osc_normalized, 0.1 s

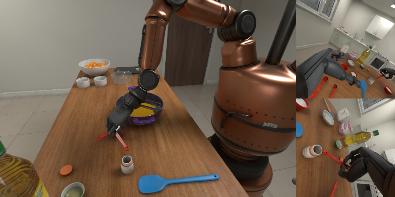R 564 -391 120, 13 -28 -95, 99 -2 14, 4, tips 14 26 91, 16 48 92, 5 37 56, -8 35 50. L 576 72 210, -5 -98 -18, -100 5 0, 81, tips 13 10 103, 18 -89 104, 3 -89 105, -11 -90 102. Camera 853 -66 501, -73 -48 -49, -56 83 2

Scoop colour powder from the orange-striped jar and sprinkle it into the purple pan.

[-0.076, -0.046, 0.062, -0.014, 0.003, -0.023, 0.99, 0.000, 0.000, 0.000, 0.000, 0.000, 0.000, 0.000, 0.000, 0.000, 0.000, 0.000, 0.000, 0.000, 0.000, 0.000, 0.000, 0.000, 0.000, -1.00, 0.000, 0.000, 0.000, 0.000, 0.000, 0.000, 0.000, 0.000, 0.000, 0.000, 0.000, 0.000]
